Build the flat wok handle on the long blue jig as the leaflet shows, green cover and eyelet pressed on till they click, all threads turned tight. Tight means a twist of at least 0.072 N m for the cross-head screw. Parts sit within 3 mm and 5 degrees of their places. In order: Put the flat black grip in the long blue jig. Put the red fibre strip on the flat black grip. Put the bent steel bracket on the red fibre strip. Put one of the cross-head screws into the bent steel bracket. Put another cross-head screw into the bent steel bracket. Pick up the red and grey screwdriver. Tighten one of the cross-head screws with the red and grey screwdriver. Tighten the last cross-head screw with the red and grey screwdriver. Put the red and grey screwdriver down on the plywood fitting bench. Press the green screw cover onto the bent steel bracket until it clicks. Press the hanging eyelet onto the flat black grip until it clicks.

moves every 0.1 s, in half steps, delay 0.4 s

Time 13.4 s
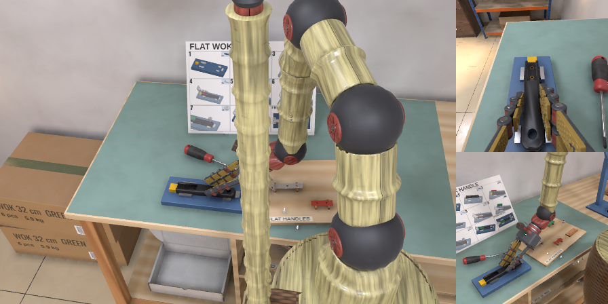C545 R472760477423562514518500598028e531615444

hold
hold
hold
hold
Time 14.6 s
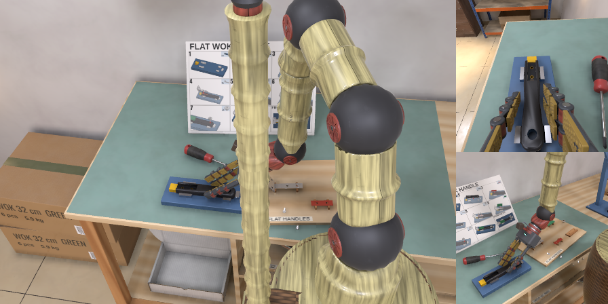C545 R472760477423563514518500598042e531616444

R588466480494494461500
R605476478495494454500
R610484478494494451500
R609488477493494450500
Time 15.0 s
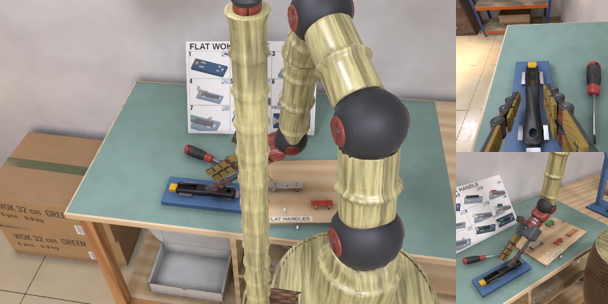C545 R475752477427567513517500598040e534606437

R598496480495494454500
R587502484496494458500
R581506482495496462500
R575510482496496465500
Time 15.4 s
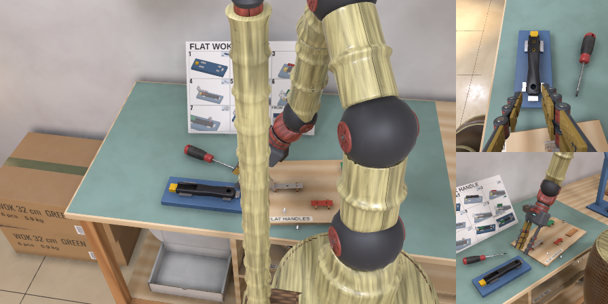C545 R499746471454589507513499599035e539588423

R572514483496496465500
R572514483496496465500e488510511
R575518482497496463500e488516511
R578520482495496462500
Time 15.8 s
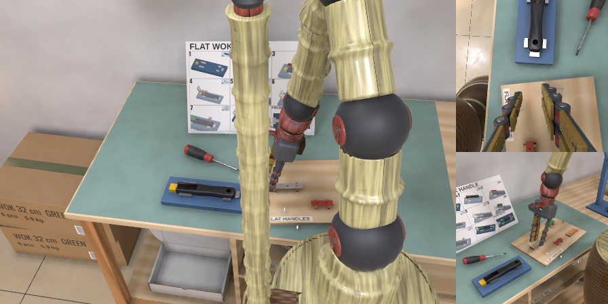C545 R517747468481598503509498600035e539584423

R560528488496496471500
R534540494499498483500
R514534496
R505514497501498496500
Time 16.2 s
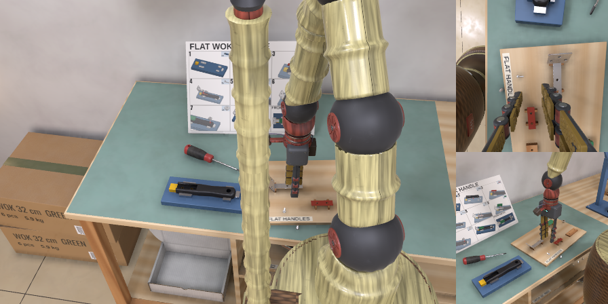C545 R533751464506600500506499600035e538586425

hold
hold
hold
hold
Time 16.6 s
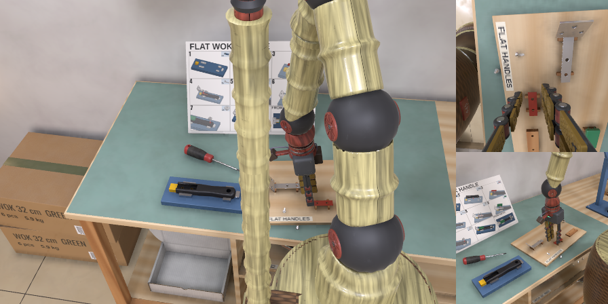C545 R539758464516599499505501600035e536590431

hold
R503500500
hold
hold
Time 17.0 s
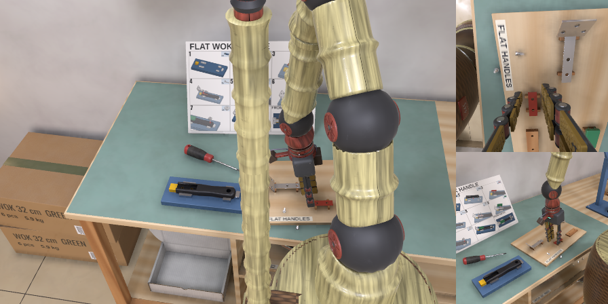C545 R539758463517599499504500600035e535591431

R503496497
hold
R501500498
R501512498500502500500
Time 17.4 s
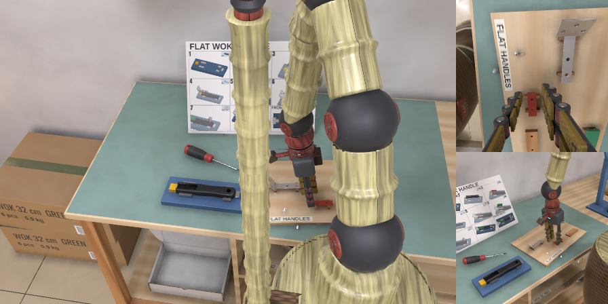C545 R539758464517598499504500600035e535591432

R501522498
R500520500
R500512500501500498500
hold
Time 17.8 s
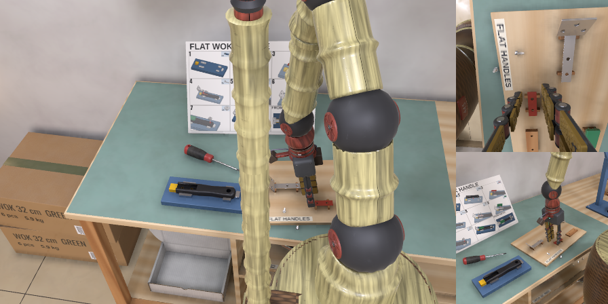C545 R540758464517598499504500600035e535591432

hold
hold
hold
R501498498500500500475
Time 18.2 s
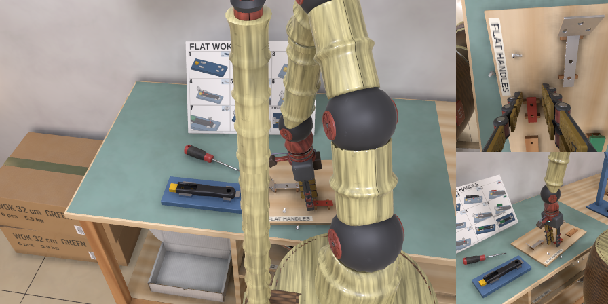C545 R539763464518598499505500600035e534594436

hold
hold
hold
hold
hold
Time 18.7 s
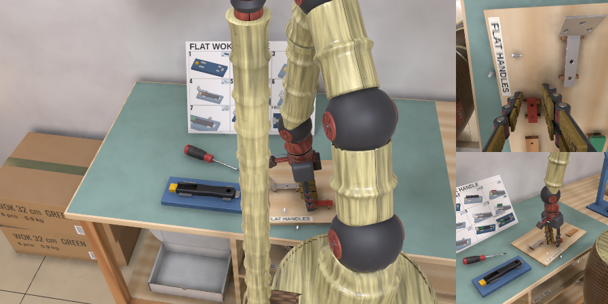C545 R539763464518598499505500600035e534594436

hold
hold
hold
hold
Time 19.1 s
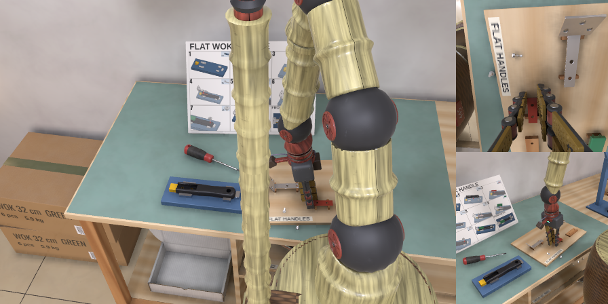C545 R539763464518598499505500600018e534594436

R500466497
R493438499
R464438506500502503500
R432456513500504506500
R405470519499504507500
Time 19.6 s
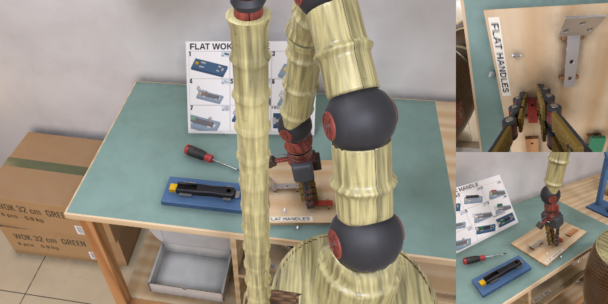C545 R539762464518598499505500600017e534593434

R393476522499504507500
R388478524501504508500
R388478521501504511500
R388482521501504511500
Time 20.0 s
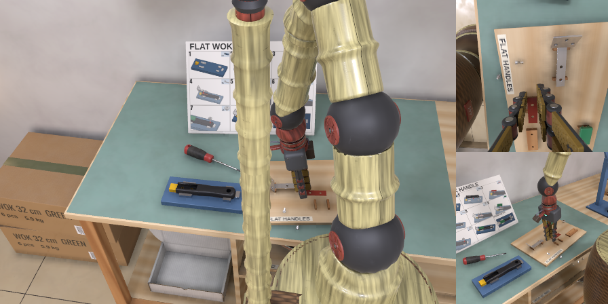C545 R529751466516599500507499600017e530587425

R387484522499506510500
R387488522501506508500
R387492522502504510500
R387496522502504510500
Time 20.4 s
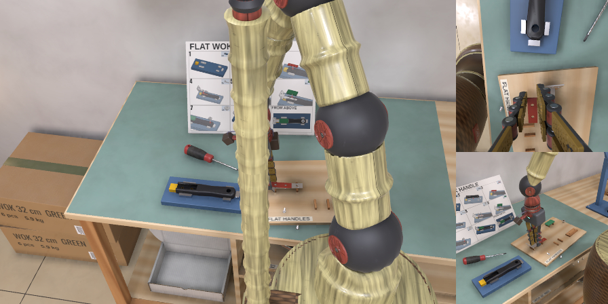C545 R508747470512599500509499600017e524588424

R387498522499506510500
R385502521499506510500
R387504522502504510500
R391506521502504510500
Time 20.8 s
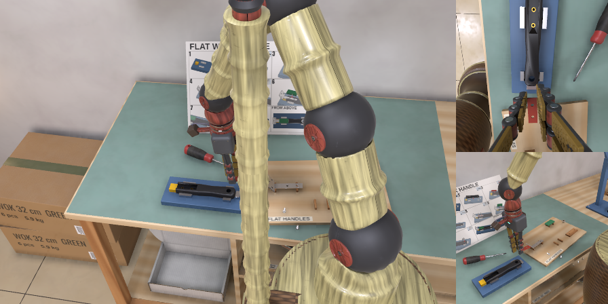C545 R484745475507600500513499599017e514591425

R404510518502504510500
R436526511
R469536505502502504500
R492526501
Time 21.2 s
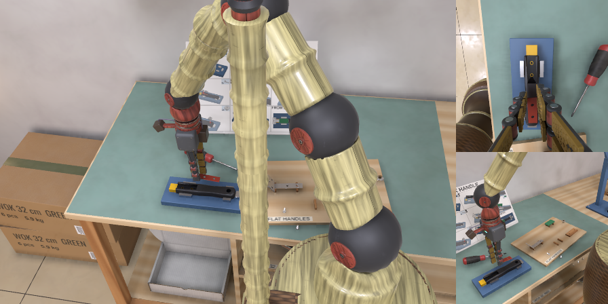C545 R459746480502600500516500599017e503598428

hold
R501496498
hold
R501498498
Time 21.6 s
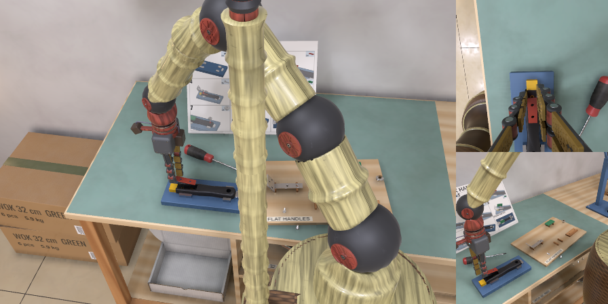C545 R444752483499600501518500598017e495605431

R503504497
R505506497
R505504497
hold
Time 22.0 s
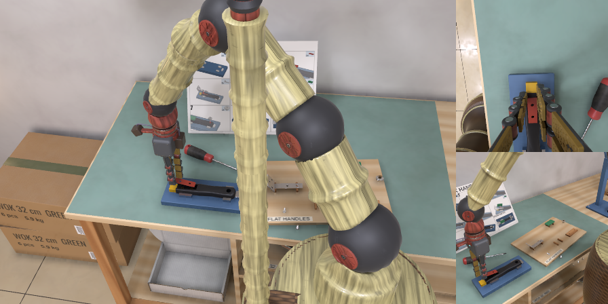C545 R444753483498600501518499598017e494605431

hold
hold
hold
hold
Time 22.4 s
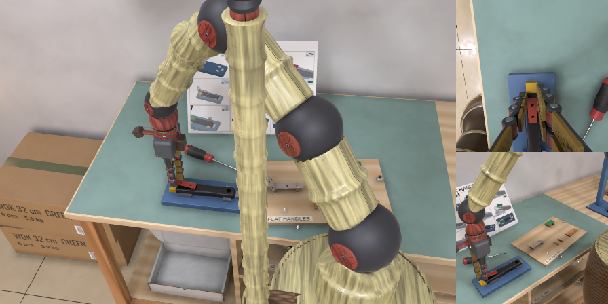C545 R444755483498600501518500598017e494606432

R500494497
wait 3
R501500498500502500500
R504502498
R504506498
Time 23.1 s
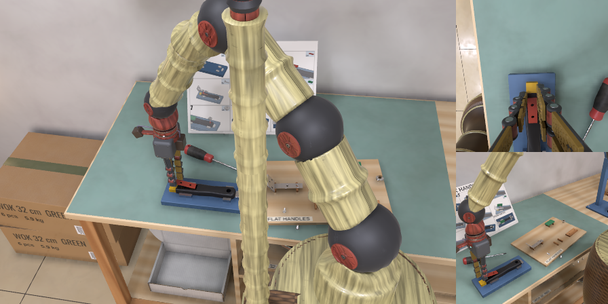C545 R444755483498600501518499598017e494606432

R503508497
R504508498
R504504498
hold
hold
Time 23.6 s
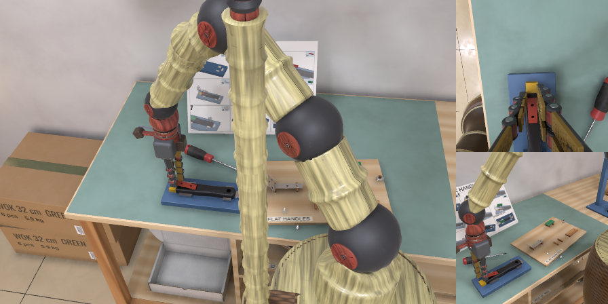C545 R445756483498600501519500598017e493607432

R503496497
hold
R501496498500500500510
R501496498500500500509
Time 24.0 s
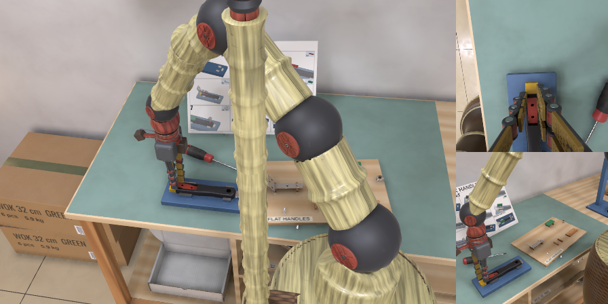C545 R445757483498600501519499598017e493607433

hold
hold
hold
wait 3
R504466498500500500538
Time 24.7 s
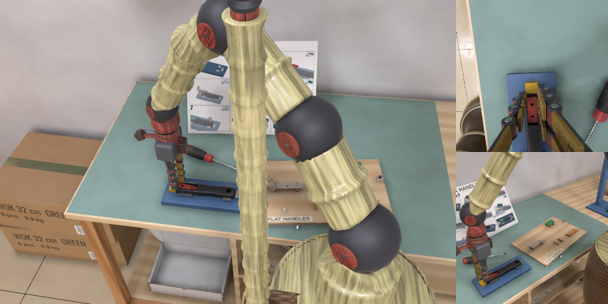C545 R445757483498600501519500598024e493607433

R513438498500500503500
R539438497501498514500
R570460494502496525500
R585478496503494531500
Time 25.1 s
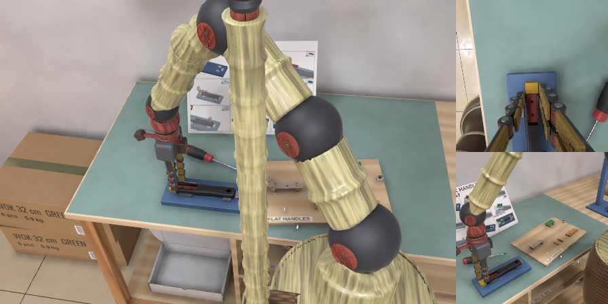C545 R445757482498600501519500598026e493607433

R586486497504494529500
R584490497504494529500
R583490494504494529500
R585492493501494530500
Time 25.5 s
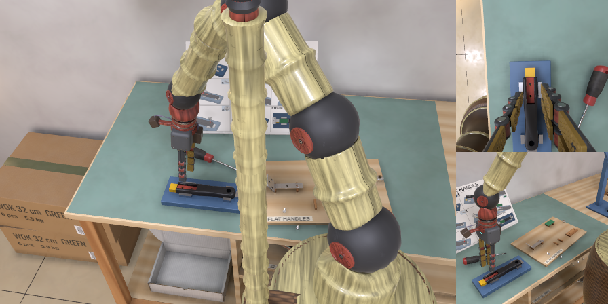C545 R455746482485599502517501599036e505598429

R592494494503494534500
R603496496505492538500
R612498495506492539500
R613502493506492539500
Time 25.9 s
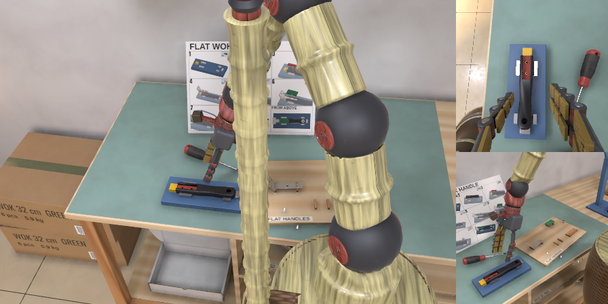C545 R476745481460592503512502599064e526593428

R607506494505492538500
R602508494503492537500
R578520495502494528500
R544538495501496514500
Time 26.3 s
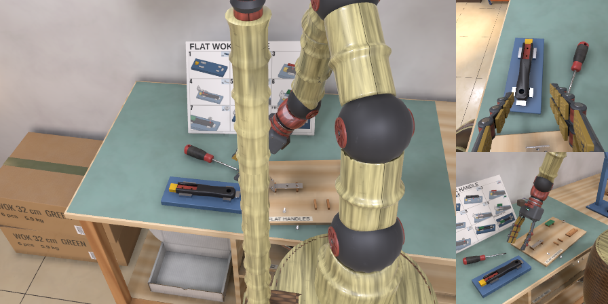C545 R496745481438578503507501600064e541596431

R512536495499498504500
R501516496
hold
hold
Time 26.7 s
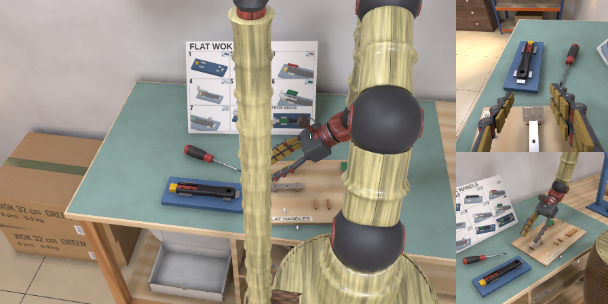C545 R515748481421561503503500600064e562606442

R501500498
R500514500
R499528502501502498500
R499528502
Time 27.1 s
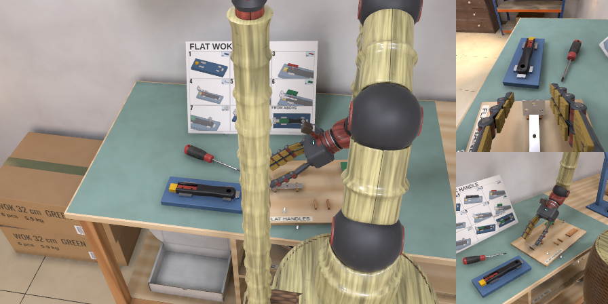C545 R516752480420560502502500600064e564611446

R500522500500502500500
R501520498
R501518498
hold
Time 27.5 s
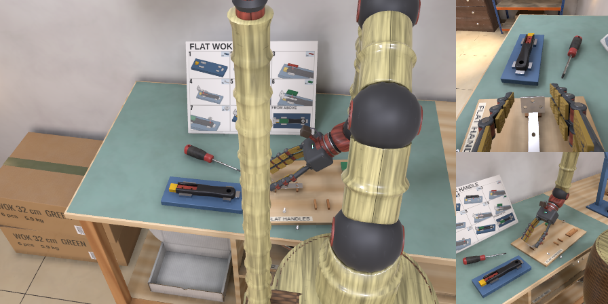C545 R516756481421561503503500600064e564614448

hold
R503496497
hold
R501498498
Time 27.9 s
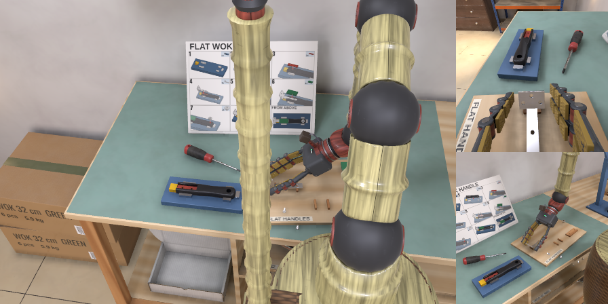C545 R516761481420561503504500600064e565618451

hold
hold
R500498500
hold
hold
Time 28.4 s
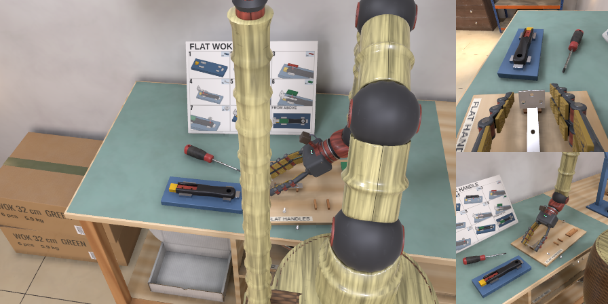C545 R516761481421561503504500600064e565618451

hold
R503496497502500501467
Re496508481
Re493508481
Re494506485
Re493506489
hold
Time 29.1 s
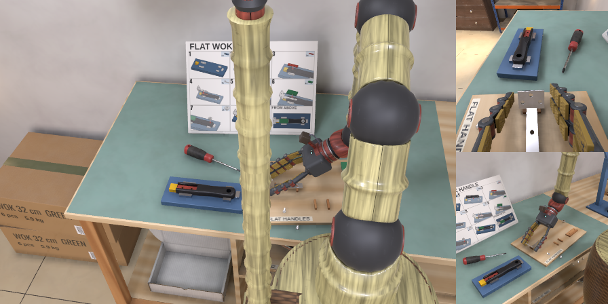C545 R516761481420560503504500600064e565619451

Re495506490
Re495506490
Re495506490
Re495506490
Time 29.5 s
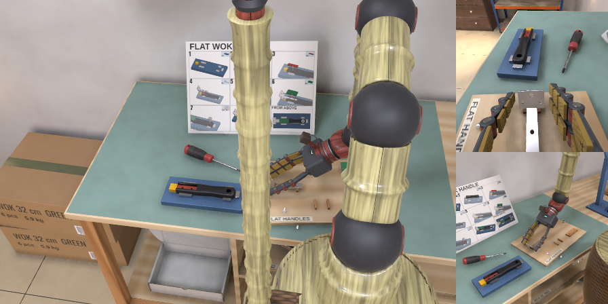C545 R516761481420560503504500600054e565619450

Re495506490
Re495506490
Re495506490
Re495506490
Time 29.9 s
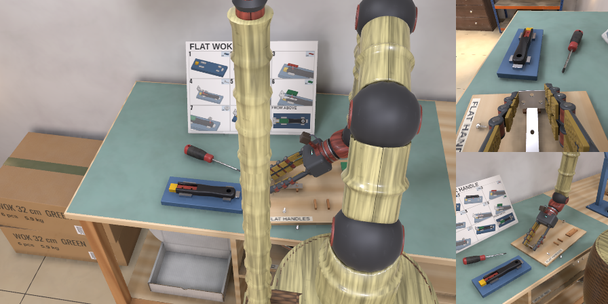C545 R516761481420560503504500600044e565619450

Re495506490
Re495506490
Re495506490
R501496496
Re495504490
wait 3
R500468500
R493440499
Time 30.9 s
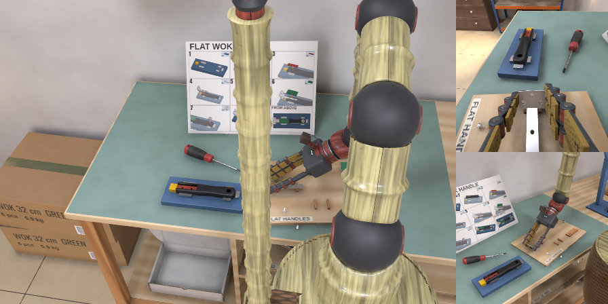C545 R516761481420560503504500600044e565619449

R470438498500502500500
R440452499500504500500
R415466501500504500500
R402472504500504500500
